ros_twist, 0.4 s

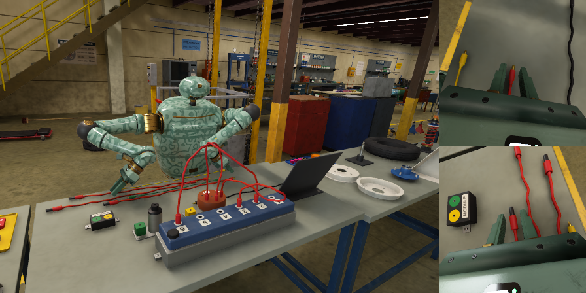R 360 -479 62, 1 -72 -70, -100 -1 -1, 28. L 356 129 61, 0 70 -71, 100 -1 -1, 25. Base. Camera 1465 -624 627, -81 50 -31, 50 86 6

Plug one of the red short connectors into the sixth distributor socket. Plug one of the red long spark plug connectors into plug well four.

right_twist: {linear: {x: 0.014, y: 0.005, z: -0.085}, angular: {x: 0.03, y: 0.01, z: 0.00}}
right_gripper: {position: 0.028}
left_twist: {linear: {x: 0.012, y: -0.004, z: -0.084}, angular: {x: 0.01, y: 0.01, z: 0.05}}
left_gripper: {position: 0.025}
cmd_vel: {linear: {x: 0.000, y: 0.000}, angular: {z: 0.000}}
